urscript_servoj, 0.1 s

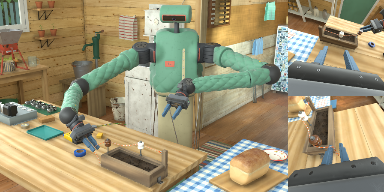R joints 66 44 -62 61 -67 58 -60, 1044 -390 99, 40 69 -61, 86 -50 0, 20. L joints 86 35 -91 107 -143 48 61, 883 -47 212, 72 -45 -53, -53 -85 0, 50. Torso joints 638. Camera 2538 -33 806, -95 -8 -29, -8 100 0
servoj([1.1591, 0.7746, -1.0759, 1.0687, -1.1713, 1.0149, -1.0457]) # right
rq_move(208) # right
servoj([1.4981, 0.6066, -1.5905, 1.8722, -2.4959, 0.8396, 1.0673]) # left
rq_move(139) # left
set_torso([0.638])

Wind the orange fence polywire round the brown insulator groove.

servoj([1.1548, 0.8434, -1.0508, 1.1295, -1.1499, 1.0233, -1.0281]) # right
rq_move(139) # right
